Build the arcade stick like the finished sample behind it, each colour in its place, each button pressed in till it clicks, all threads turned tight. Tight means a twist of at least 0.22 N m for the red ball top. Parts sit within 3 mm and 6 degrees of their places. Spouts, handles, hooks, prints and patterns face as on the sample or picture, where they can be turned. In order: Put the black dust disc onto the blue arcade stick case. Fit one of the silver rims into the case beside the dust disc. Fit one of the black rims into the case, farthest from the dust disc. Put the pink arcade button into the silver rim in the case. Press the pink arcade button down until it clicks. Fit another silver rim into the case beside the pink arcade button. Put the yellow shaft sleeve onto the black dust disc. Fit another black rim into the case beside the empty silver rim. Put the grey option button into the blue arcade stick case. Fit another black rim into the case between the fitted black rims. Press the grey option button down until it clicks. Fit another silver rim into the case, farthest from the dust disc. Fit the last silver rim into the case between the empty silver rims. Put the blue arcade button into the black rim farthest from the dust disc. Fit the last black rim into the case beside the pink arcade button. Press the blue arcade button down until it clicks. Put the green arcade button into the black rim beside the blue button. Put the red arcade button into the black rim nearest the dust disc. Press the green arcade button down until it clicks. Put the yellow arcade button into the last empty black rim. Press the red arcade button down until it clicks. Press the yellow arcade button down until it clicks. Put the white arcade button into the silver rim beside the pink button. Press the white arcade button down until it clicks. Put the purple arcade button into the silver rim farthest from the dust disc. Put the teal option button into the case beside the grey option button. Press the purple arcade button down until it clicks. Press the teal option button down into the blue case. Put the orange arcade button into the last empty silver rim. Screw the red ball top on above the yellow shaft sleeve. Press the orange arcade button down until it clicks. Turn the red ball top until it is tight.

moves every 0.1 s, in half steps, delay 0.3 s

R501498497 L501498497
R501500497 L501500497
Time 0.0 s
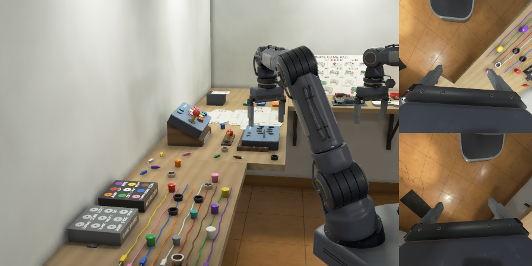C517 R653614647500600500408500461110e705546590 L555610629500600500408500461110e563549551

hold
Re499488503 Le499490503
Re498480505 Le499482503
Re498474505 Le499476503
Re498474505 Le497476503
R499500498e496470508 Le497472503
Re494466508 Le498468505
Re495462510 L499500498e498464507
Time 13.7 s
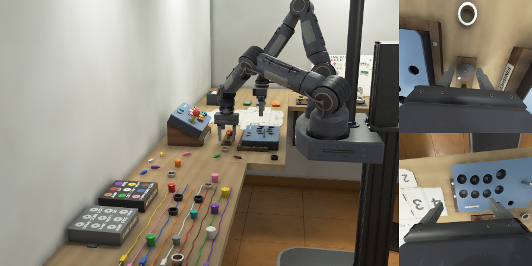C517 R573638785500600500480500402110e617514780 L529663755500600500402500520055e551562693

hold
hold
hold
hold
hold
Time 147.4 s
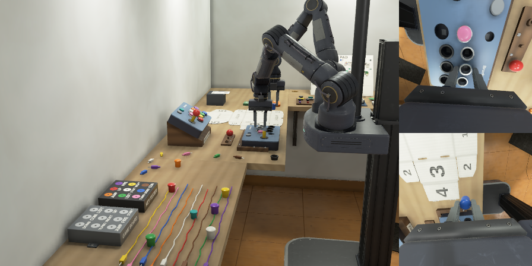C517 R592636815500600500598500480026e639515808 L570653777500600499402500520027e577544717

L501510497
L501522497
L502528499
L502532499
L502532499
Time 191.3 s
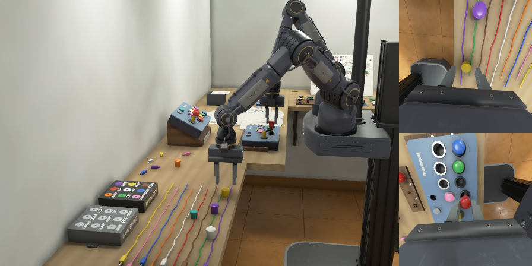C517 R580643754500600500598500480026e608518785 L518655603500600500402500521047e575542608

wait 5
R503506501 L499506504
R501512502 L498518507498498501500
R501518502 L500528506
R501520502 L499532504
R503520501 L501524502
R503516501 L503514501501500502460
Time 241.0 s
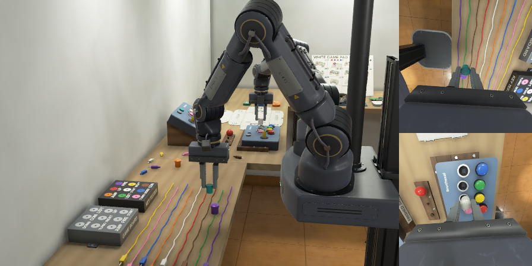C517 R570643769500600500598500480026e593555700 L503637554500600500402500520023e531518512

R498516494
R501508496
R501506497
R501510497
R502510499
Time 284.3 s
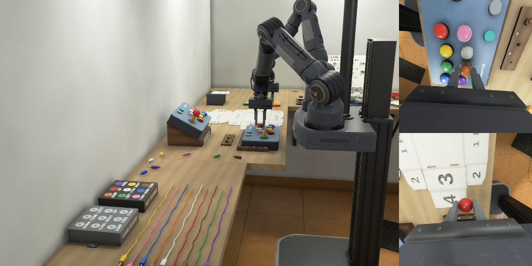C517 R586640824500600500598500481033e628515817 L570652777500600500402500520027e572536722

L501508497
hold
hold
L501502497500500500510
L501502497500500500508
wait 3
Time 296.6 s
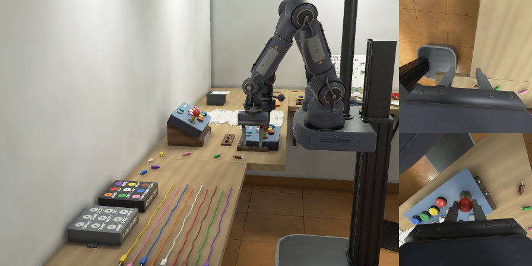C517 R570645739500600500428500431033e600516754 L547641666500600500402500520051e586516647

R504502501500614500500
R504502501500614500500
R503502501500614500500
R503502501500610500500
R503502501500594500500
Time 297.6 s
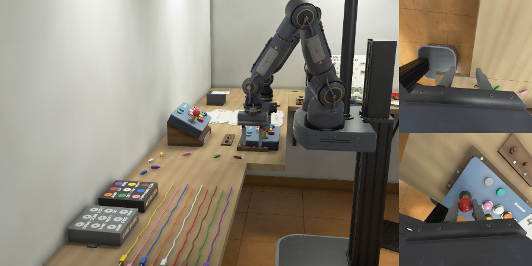C517 R570646739500600500453500589033e612521732 L547641666500600500402500520051e586517647

hold
R503502501500500500500
hold
hold
hold
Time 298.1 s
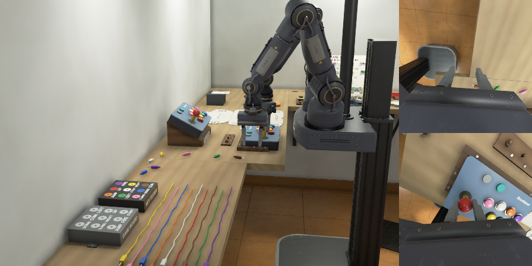C517 R570646739500600500460500592033e612521731 L547641666500600500402500520051e585517647

R503498501500496500500
R503498501500478500500
R502500499500452500500
R503500501500424500500
R503500501500404500500
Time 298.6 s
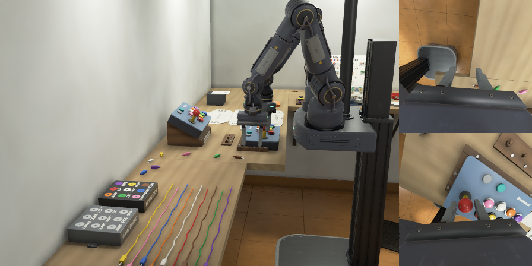C517 R570646739500600500459500591043e612521731 L547641666500600500402500520051e586517647

R503498501498394501500
R501498502498390501500
R501498502500392500500
R503500501500390500500
R503500501500390500500
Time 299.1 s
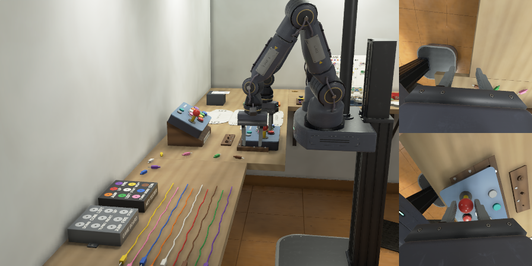C517 R570646738500600500410500545043e607518739 L547641666500600500402500520051e586517647

R503498501500390500500
R503498501500392500500
R503500501500394500500
R503500501500392500500
R503498501500392500500e474504547
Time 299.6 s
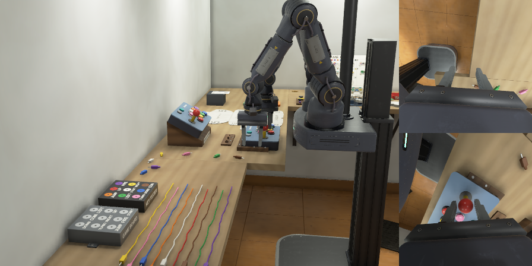C517 R570646738500600500414500450043e602517750 L547641666500600500402500520051e586517647

R503498501499392498500
R501498502500392500500
R501500502500392500500
R503500501500392500500
R503500501500394500500
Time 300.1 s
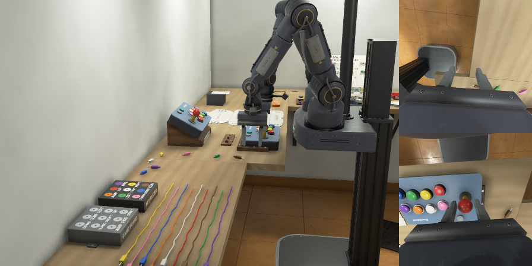C517 R570646738500600500492500400043e596517761 L547641666500600500402500520051e586516647

R503498501500394500500
R503498501500392500500
R501500502500392500500
R503500501500392500500
R503500501500392500500
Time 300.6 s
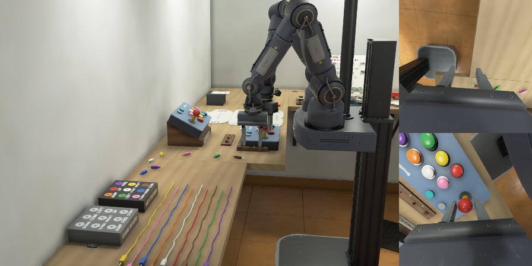C517 R570646738500600500578500438043e591519771 L547641666500600500402500520051e586516647

R503498501500390500500
R503500501500392500500
R503500501500392500500
R503500501499392498500
R503498501500390500500
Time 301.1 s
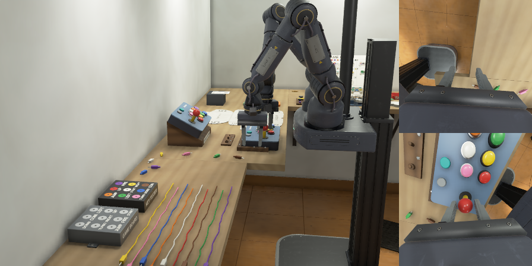C517 R570646739500600501595500530043e586523781 L547641666500600500402500520051e586516647

R501498502498390501500
R503500501498392501500
R503500501500394500500
R503500501500410500500
R502498499500434500500
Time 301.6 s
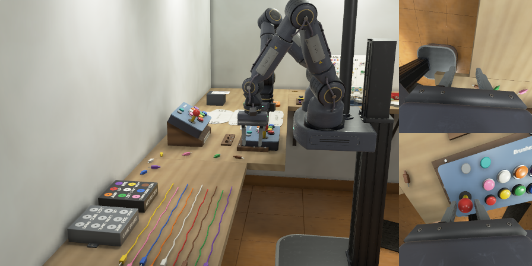C517 R570646739500600500529500596043e581529789 L547641666500600500402500520051e586516647

R502498499500462500500
hold
hold
hold
R503500501500500500460
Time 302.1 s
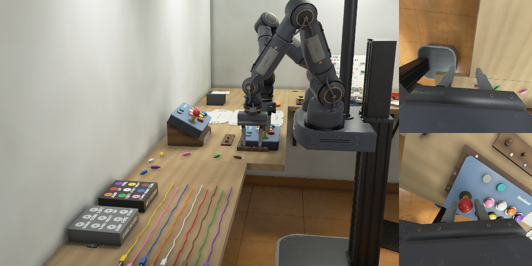C517 R570646738500600500460500592043e578533794 L547641666500600500402500520051e586516647

R503500501500500500460
R503500501500500500460
hold
R502498499500500500466
hold
R502498499500514500500
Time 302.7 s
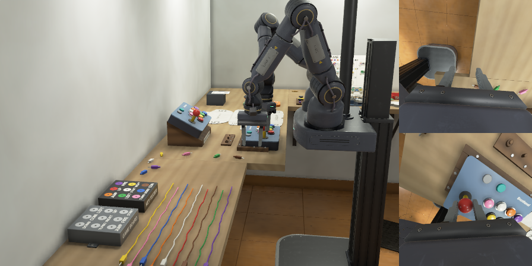C517 R570646739500600500460500592033e578533794 L547641666500600500402500520051e586516647

R502498499500536500500
R503498501500562500500
R503498501500588500500
R503498501501604502500
R503498501501610502500
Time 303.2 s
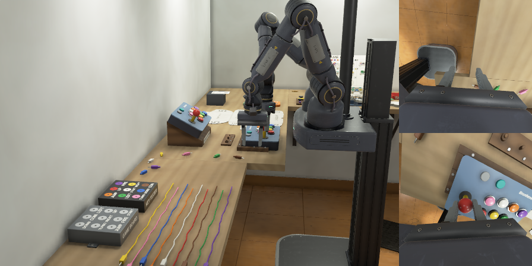C517 R570646739500600500476500597033e579533794 L547641666500600500402500520051e586516647

R503498501500610500500
R503498501500612500500
R503498501500612500500
R503498501500610500500
R503498501500608500500
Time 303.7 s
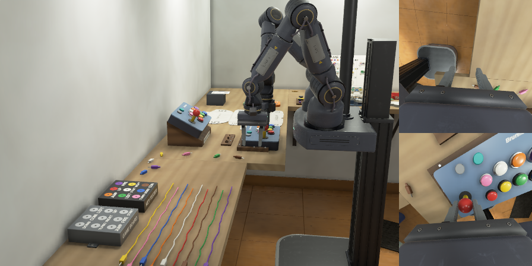C517 R570646738500600500564500577033e582527787 L547641666500600500402500520051e586516647

R503498501500612500500
R503500501500610500500
R503500503500612500500
R503500503500608500500
R503500503502612499500
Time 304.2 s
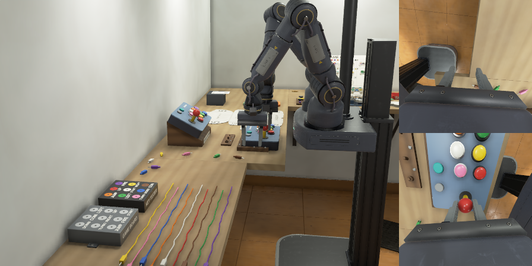C517 R570646738500600500599500489033e587522778 L547641666500600500402500520051e586516647

R505500502502610499500
R505500502500612500500
R505500502500608500500
R504500501502610499500
R504500501500612500500
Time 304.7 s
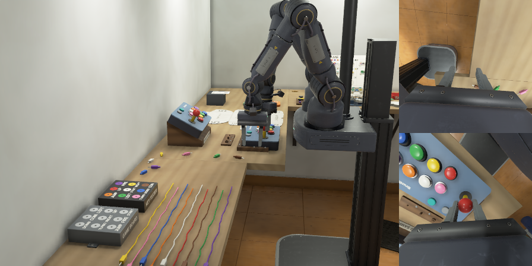C517 R570646738500600500546500411033e592518768 L547641666500600500402500520051e586516647

R504500501500608500500
R504500501499610498500
R504500501500612500500
R504500501500610500500
R504500501500608500500
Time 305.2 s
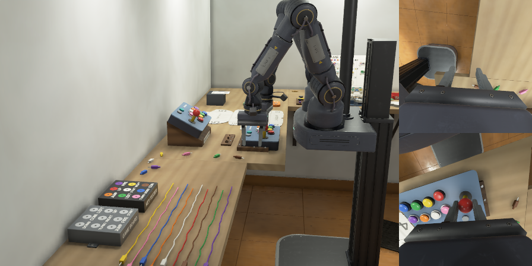C517 R570646739500600500451500413033e598517757 L547641666500600500402500520051e586516647

R504500501500610500500
R504500501500612500500
R504500501500612500500
R504500501500608500500e519510462
R504500501500610500500
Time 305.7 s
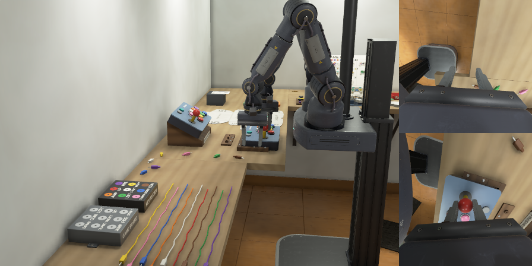C517 R570646739500600500400500494033e603517747 L547641666500600500402500520051e586516647

R503500501500608500500
R503500501500598500500
R503500501500578500500
R503500501500552500500
R503500501500524500500
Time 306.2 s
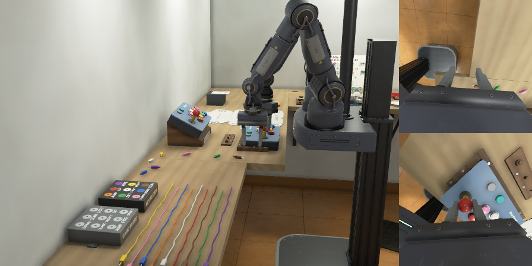C517 R570646739500600500439500579033e609519736 L547641666500600500402500520051e586517647

hold
hold
R503500501500500500510
hold
hold
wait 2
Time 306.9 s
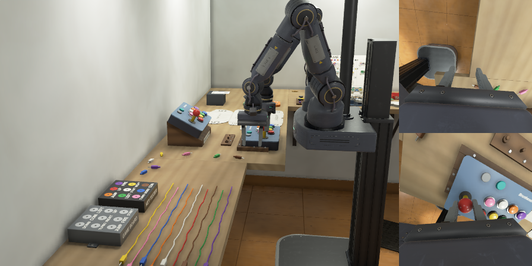C517 R570646739500600500467500594033e612522731 L547641666500600500402500520051e586517647

hold
R503498501500496500500
R503498501500476500500
R503498501500452500500
R501500502500424500500
R501500502500404500500
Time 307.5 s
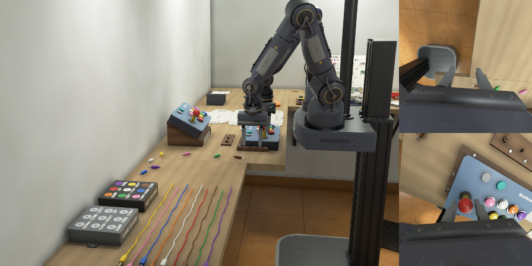C517 R570646739500600500466500594043e612522731 L547641666500600500402500520051e586517647

R501498502500392500500
R503498501498390501500
R503498501497392499500
R503500501500392500500
R501500502500392500500
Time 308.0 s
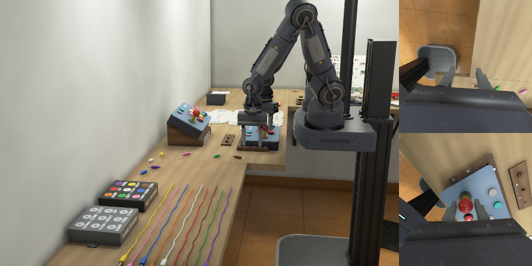C517 R570646739500600501413500550043e607519739 L547641666500600500402500520051e586517647

R503498501500392500500
R503498501500392500500
R503500501500390500500
R503500501500394500500
R501498502500394500500
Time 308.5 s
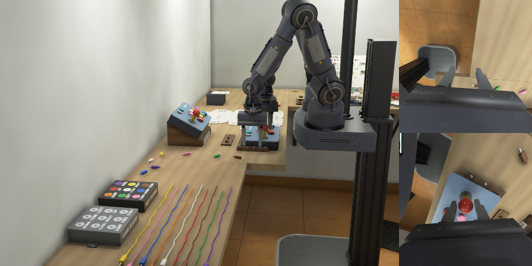C517 R570646739500600500410500457043e602517750 L547641666500600500402500520051e586517647

R503498501500392500500
R503498501500390500500
R503500501500392500500
R503500501499394498500
R503500501499392498500
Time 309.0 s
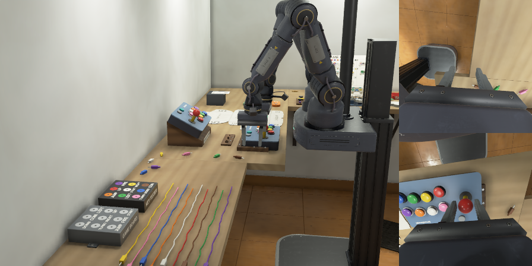C517 R570646739500600500485500401043e597517759 L547641666500600500402500520051e586517647

R501498502500392500500
R502498499498394501500
R503498501500392500500
R503500501500390500500
R503500501500390500500
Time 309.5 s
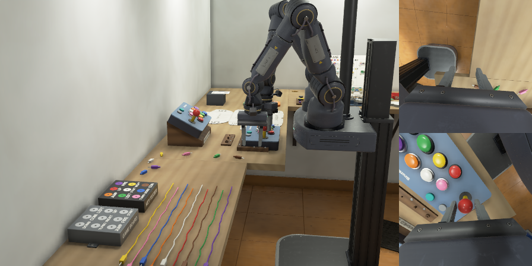C517 R570646739500600500574500433043e591519770 L547641666500600500402500520051e586517647

R503500501500392500500
R503500501498392501500
R503500501498394501500
R503498501500392500500
R503498501500392500500
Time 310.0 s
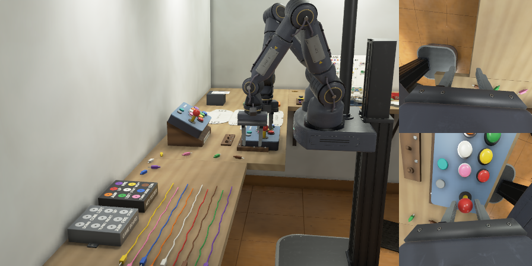C517 R570646738500600500597500524043e586523780 L547641666500600500402500520051e586517647

R501498502500390500500
R501500502500390500500
R502500499500394500500
R502500499498410501500
R503498501498434501500
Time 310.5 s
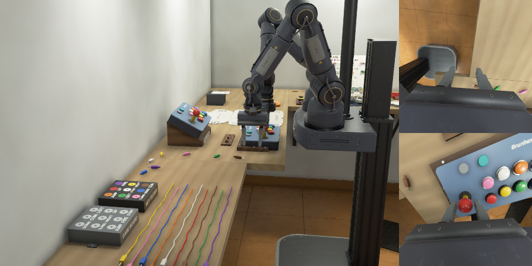C517 R570646739500600500535500594043e581528789 L547641666500600500402500520051e586517647

R503498501500464500500
hold
R503500501500498500500
hold
R501500502500500500460
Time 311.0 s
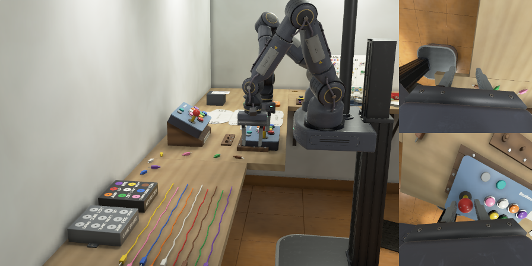C517 R570646739500600500467500595043e579533794 L547641666500600500402500520051e586516647

R501498502500500500460
R503498501500502500460
R503498501501502502466
R503498501500504500500
R503498501500522500500
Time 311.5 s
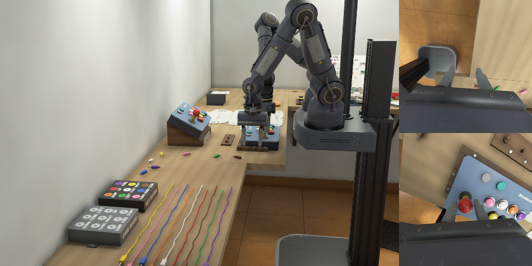C517 R570646739500600500466500594034e578533794 L547641666500600500402500520051e586517647

R503498501500548500500
R503500501501578502500
R503500501500598500500
R503500501500608500500e512482475
R503500501500612500500
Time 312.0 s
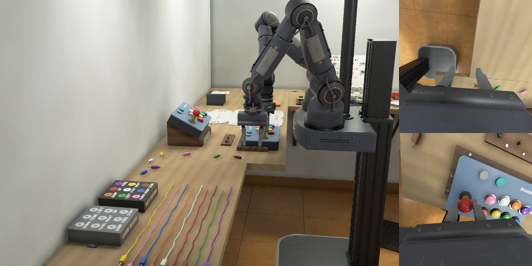C517 R570646739500600500483500599033e579532793 L547641666500600500402500520051e586516647

R503500501500612500500
R503500501500610500500
R503500501502610499500
R503500501502610499500
R503500501502612499500
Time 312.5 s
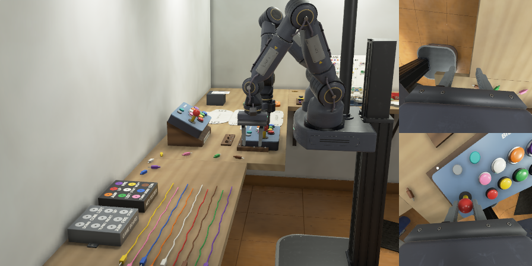C517 R570646738500600500569500572032e583526786 L547641666500600500402500520051e586517647

R503500501500612500500
R503500501500610500500
R503500501500612500500
R503500501500612500500
R503500501500608500500
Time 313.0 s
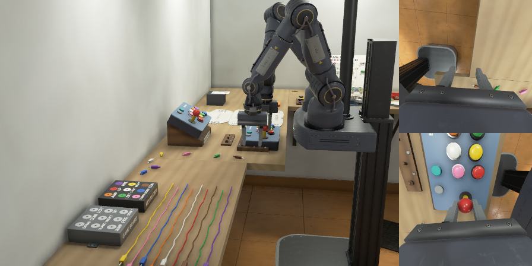C517 R570646738500600500598500483032e588521776 L547641666500600500402500520051e586517647

R503500501500608500500
R504500501500610500500
R504500501500610500500
R504500501500610500500
R504500501500608500500
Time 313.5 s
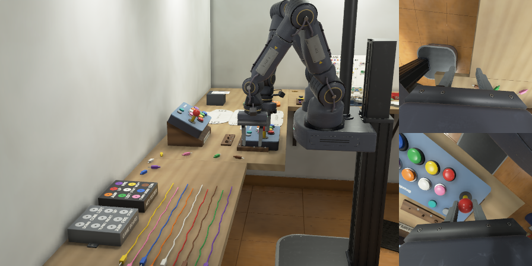C517 R570646738500600500539500408032e593518766 L547641666500600500402500520051e586517647

R504500501500610500500
R504500501500610500500
R504500501500610500500
R504500501500608500500
R504500501500608500500
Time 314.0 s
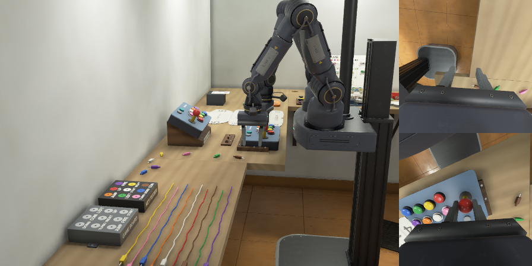C517 R570646739500600500444500417032e598517756 L547641666500600500402500520051e586517647

R503500501500610500500
R503500501500610500500e519508462
R503500501500610500500
R503500501500610500500
R503500501500608500500 L503498501
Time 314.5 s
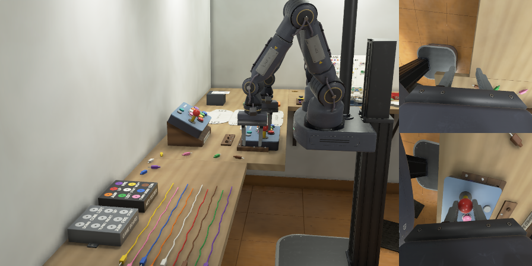C517 R570646739500600500400500501032e604517745 L547641666500600500402500520051e586517647

R503500501500606500500
R503500501500590500500
R503500501500568500500
R503500501500536500500
hold
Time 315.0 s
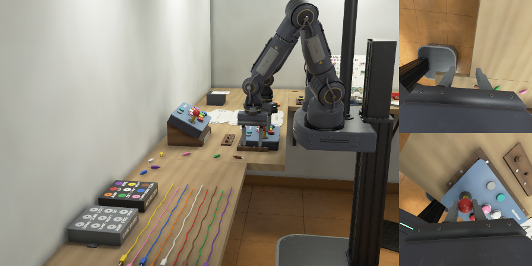C517 R570646739500600500445500583032e610520734 L547641666500600500402500520051e586517647

hold
R503500501500500500510
hold
hold
hold
hold
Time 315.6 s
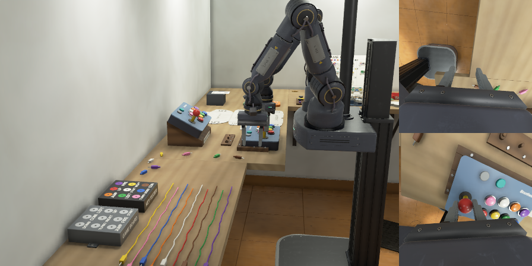C517 R570646738500600500474500596032e612522730 L547641666500600500402500520051e586517647

hold
R503500501500496500500
R503500501500476500500
R503498501500452500500
R503498501500424500500
R501498502500404500500
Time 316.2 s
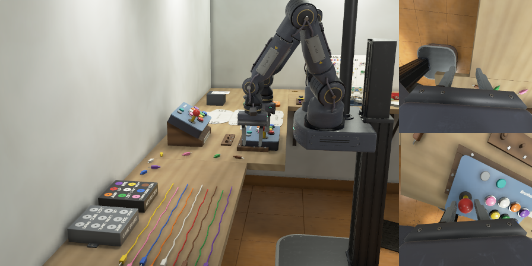C517 R570647738500600500471500596042e612522730 L547641666500600500402500520051e586517647

R501500502500394500500
R503498501500390500500
R503498501500390500500
R503498501498392501500
R503500501497392499500
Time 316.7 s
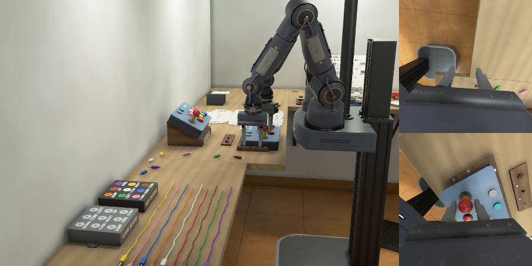C517 R570647739500600500413500549042e607519738 L547641666500600500402500520051e586517647

R503500501500390500500e472496548
R501498502500392500500
R503498501500394500500
R503498501500392500500
R503500501500392500500
